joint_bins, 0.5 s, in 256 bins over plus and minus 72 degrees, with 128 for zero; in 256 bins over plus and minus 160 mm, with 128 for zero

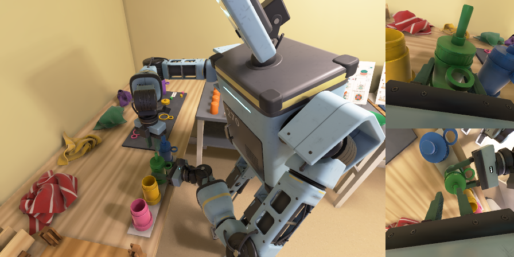R joints 103 34 -86 115 87 -92 38, 409 -114 193, 0 1 -100, -68 73 0, 28. L joints 56 19 -95 107 -44 -55 -92, 406 -98 72, 78 -60 -17, -61 -80 -1, 57. Torso joints 472. Base. Camera 445 464 718, -26 -75 -61, -95 32 1

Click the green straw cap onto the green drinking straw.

125 161 127 139 126 132 99 66 128 128 128 128 128 128 128 110 128 128 128 128
